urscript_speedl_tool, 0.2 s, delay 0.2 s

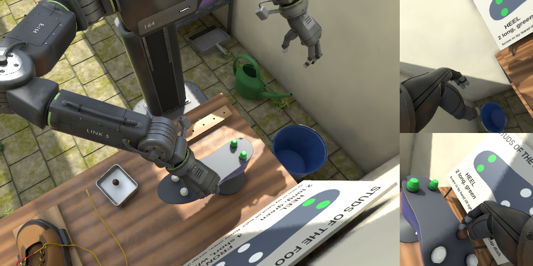R -8 669 188, 0 100 0, 85 0 -52, 0, tips 9 50 95, 19 39 103, 6 48 106, -9 36 47, -18 35 43. L 231 579 502, -1 100 -1, -76 0 64, 53, tips 13 -7 104, 20 -72 106, 5 -72 105, -8 -34 55, -18 -33 50. Base. Camera 864, -3 90 44, 100 4 0

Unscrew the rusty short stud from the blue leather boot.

speedl(in_tool([-0.001, 0.003, 0.002, 0.00, 0.00, 0.00]), a=5) # right
rq_move(255) # right
set_thumb([0.001, -0.003, 0.012]) # right
set_index([0.000, 0.000, 0.000]) # right
set_middle([0.000, 0.000, 0.000]) # right
set_ring([0.000, 0.000, 0.000]) # right
set_little([0.000, 0.000, 0.000]) # right
speedl(in_tool([0.001, -0.002, 0.001, 0.00, 0.00, 0.00]), a=5) # left
rq_move(88) # left
set_thumb([0.000, 0.000, 0.000]) # left
set_index([0.000, 0.000, 0.000]) # left
set_middle([0.000, 0.000, 0.000]) # left
set_ring([0.000, 0.000, 0.000]) # left
set_little([0.000, 0.000, 0.000]) # left
set_base([0.000, 0.000, 0.00])
